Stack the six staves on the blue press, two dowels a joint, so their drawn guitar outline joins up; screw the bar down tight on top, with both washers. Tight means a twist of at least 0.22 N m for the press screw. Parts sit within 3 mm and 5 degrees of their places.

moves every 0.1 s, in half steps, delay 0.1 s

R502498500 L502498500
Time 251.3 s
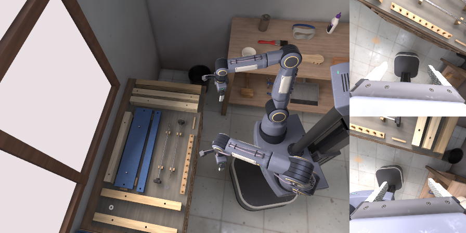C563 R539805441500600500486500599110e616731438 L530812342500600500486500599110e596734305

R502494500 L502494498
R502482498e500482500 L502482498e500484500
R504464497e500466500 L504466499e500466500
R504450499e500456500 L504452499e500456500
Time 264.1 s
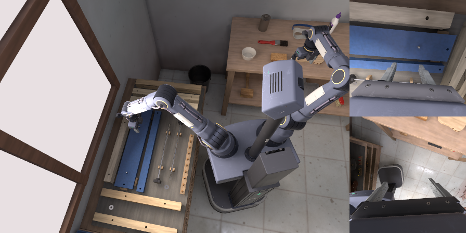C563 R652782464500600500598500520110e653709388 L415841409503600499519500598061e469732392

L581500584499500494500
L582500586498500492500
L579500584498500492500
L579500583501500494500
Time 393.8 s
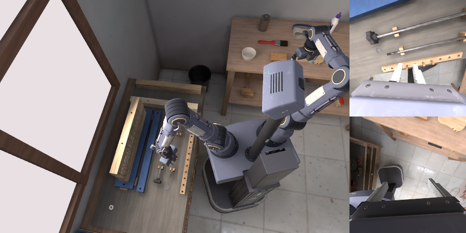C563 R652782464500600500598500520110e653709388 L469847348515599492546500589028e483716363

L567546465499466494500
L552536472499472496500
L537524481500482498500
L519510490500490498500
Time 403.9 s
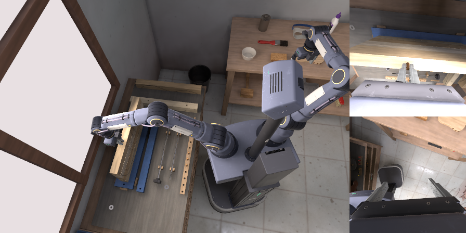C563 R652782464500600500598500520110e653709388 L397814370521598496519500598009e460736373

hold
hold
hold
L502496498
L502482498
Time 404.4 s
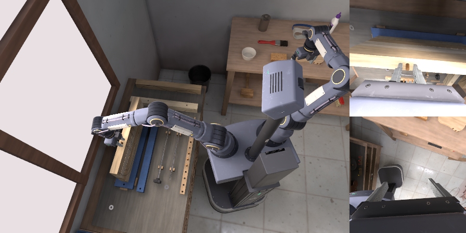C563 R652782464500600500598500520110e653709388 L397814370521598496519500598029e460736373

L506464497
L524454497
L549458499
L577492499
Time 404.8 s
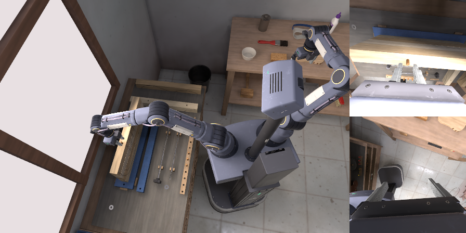C563 R652782464500600500598500520110e653709388 L398808370520598496519500598029e463733372

L595530498
L602554499
L600558499
L604562498
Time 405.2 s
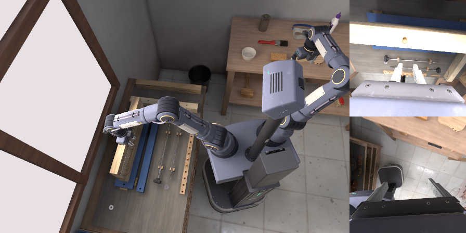C563 R652782464500600500598500520110e653709388 L416812370520598496519500598029e475721370

L604562498
L602560499
L600560499
L602560499
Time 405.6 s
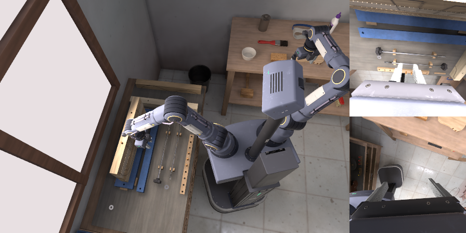C563 R652782464500600500598500520110e653709388 L437826370520598496519500598029e483715367

L600560499
L602560499
L602560499
L600560499
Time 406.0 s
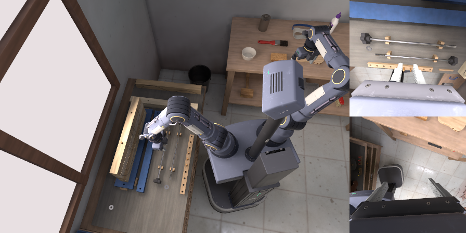C563 R652782464500600500598500520110e653709388 L458839370520598496519500598029e485714366

L600560499
L595558498
L589554499
L569542499
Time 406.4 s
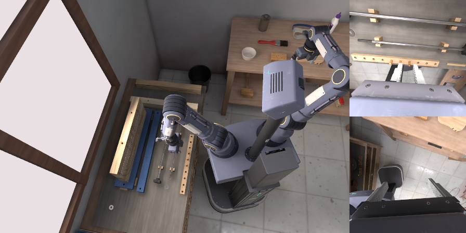C563 R652782464500600500598500520110e653709388 L479852370520598496519500598029e480717369

L547528499
L524514499
hold
hold
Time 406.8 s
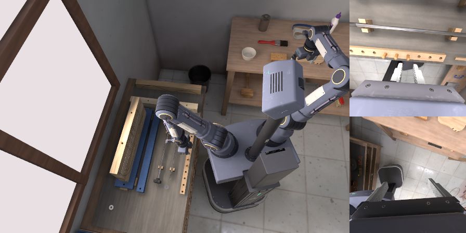C563 R652782464500600500598500520110e653709388 L490859370520598496519500598029e473723373

L500498498
hold
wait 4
L500502500
hold
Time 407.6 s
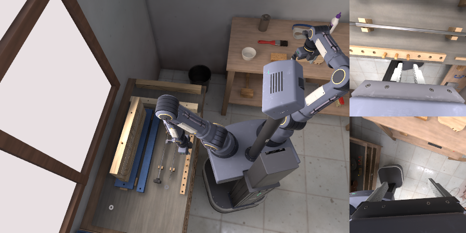C563 R652782464500600500598500520110e653709388 L490859370520598496519500598029e473723373

L500500498
hold
hold
L500510500
L500524500
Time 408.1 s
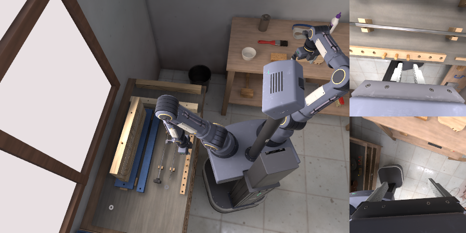C563 R652782464500600500598500520110e653709388 L490859370520598496519500598029e472723373

L500538498
L500544498
L500540498
L500528500
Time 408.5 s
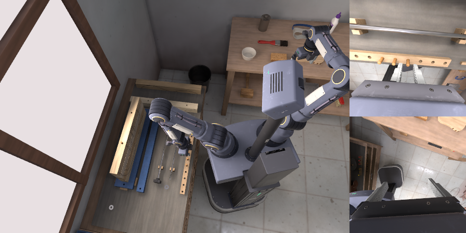C563 R652782464500600500598500520110e653709388 L490867370521598496519500598029e464732375

L500514500
hold
hold
L502500498500500500472
hold
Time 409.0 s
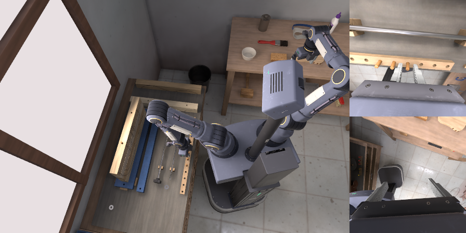C563 R652782464500600500598500520110e653709388 L490870370520598496519500598029e460737375

hold
hold
hold
hold
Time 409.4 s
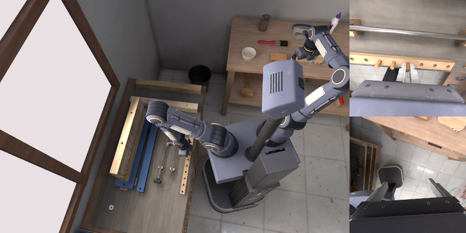C563 R652782464500600500598500520110e653709388 L490870370521598496519500598009e460737375

L500496500
L500482500
L502466498
L502458498
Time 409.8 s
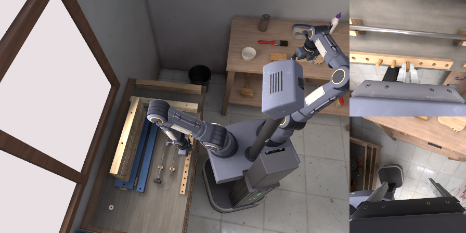C563 R652782464500600500598500520110e653709388 L490867370521598496519500598009e463733375

L502460498
L502476500
L500492500
hold
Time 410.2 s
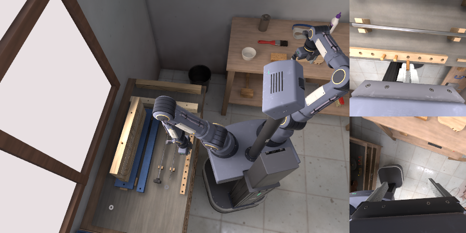C563 R652782464500600500598500520110e653709388 L490861370521598496519500598009e469726374

hold
L500484498
L498466500
L485446507
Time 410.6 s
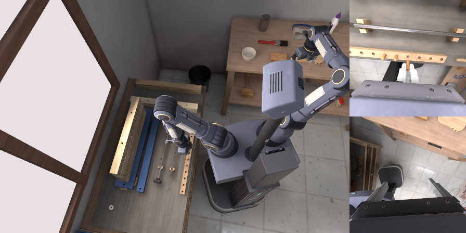C563 R652782464500600500598500520110e653709388 L489859370521598496519500598009e471725374

L469434518
L447434531
L428438540
L419444544
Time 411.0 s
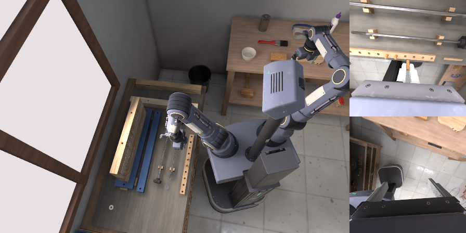C563 R652782464500600500598500520110e653709388 L481846375520598496519500598009e486714369

L419444544
L419444546
L417444547
L419444546
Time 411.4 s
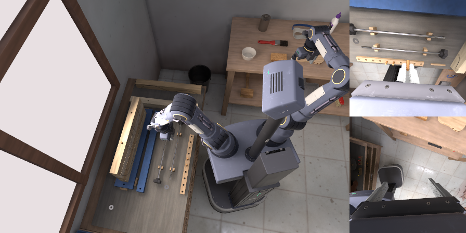C563 R652782464500600500598500520110e653709388 L464834384521598496519500598009e490711367

L419444546
L417444546
L417444546
L421446546
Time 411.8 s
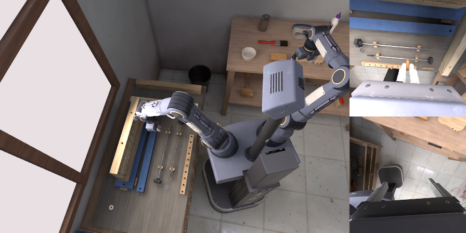C563 R652782464500600500598500520110e653709388 L447822394521598496519500598009e488713370

L421444546
L419442546
L421446544
L417454547e456540537
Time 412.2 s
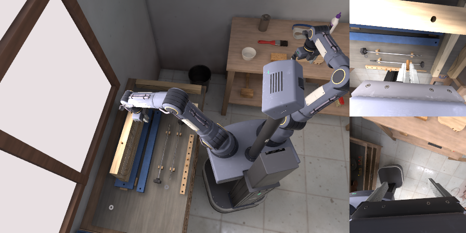C563 R652782464500600500598500520110e653709388 L430810404521598496519500598009e482717377

L411460548
L411476548
L417488547
L437500534
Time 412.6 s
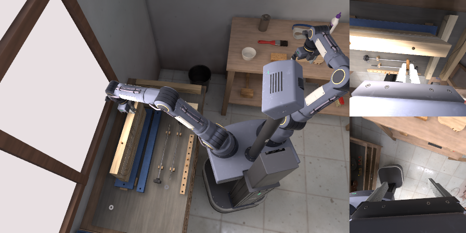C563 R652782464500600500598500520110e653709388 L412803415521598496519500598009e472728386

L461504520
L483502507
hold
hold
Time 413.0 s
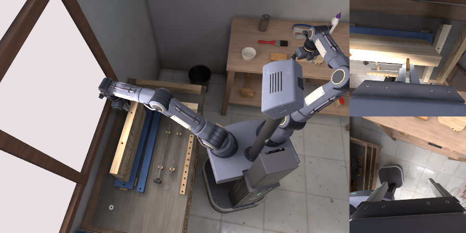C563 R652782464500600500598500520110e653709387 L404803419521598496519500598009e464738392

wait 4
L504496497
hold
hold
L502498500
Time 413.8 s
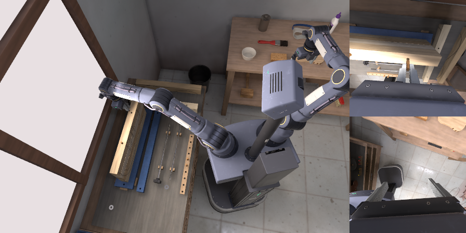C563 R652782464500600500598500520110e653709387 L404803419521598496519500598009e464738392

hold
hold
L502498498
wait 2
L507508497
L513518495
L513522495
L509522496
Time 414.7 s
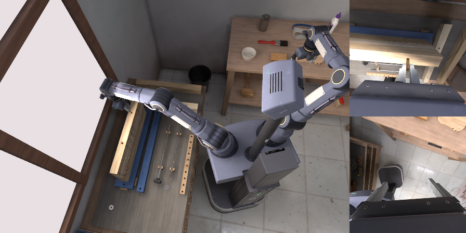C563 R652782464500600500598500520110e653709387 L405805419521598496519500598009e465737391

L506522499
L504520499
hold
hold
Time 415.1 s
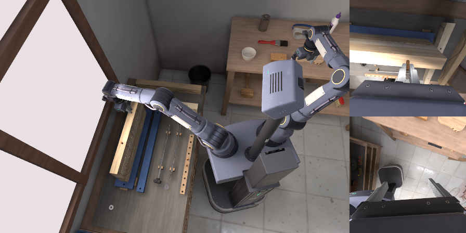C563 R652782464500600500598500520110e653709387 L406810419521598496519500598009e465737391

hold
L502498498
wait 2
L502504498
L502510498
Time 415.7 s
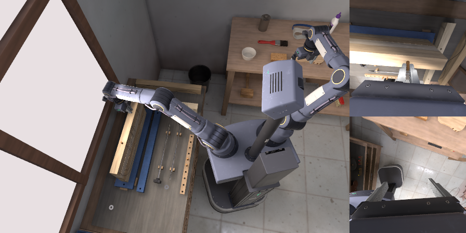C563 R652782464500600500598500520110e653709387 L406811419521598496519500598009e465737391

L502514498
L502512498500500500520
L502508498
hold
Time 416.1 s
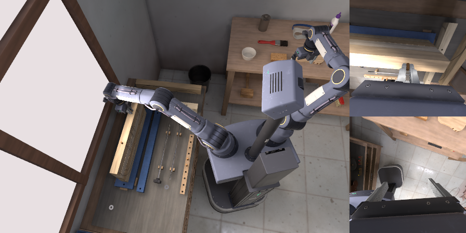C563 R652782464500600500598500520110e653709387 L406814419521598496519500598009e465737392

hold
L504498499
hold
L502496498
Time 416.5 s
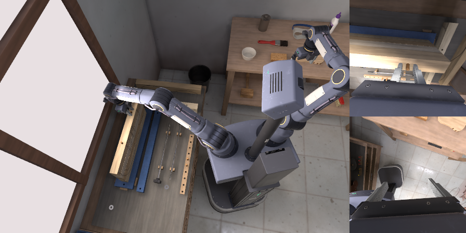C563 R652782464500600500598500520110e653709387 L407814419521598496519500598029e464738392

L502482498
L506466501500500502532
L527454515
L553456533
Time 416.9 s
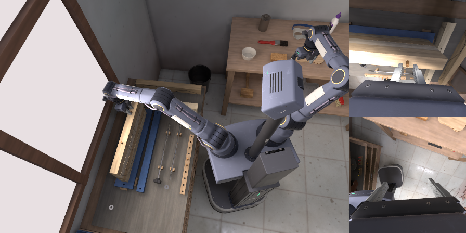C563 R652782464500600500598500520110e653709387 L407810419520598496519500598029e465736391

L574486545
L583522551
L588548554
L586554553
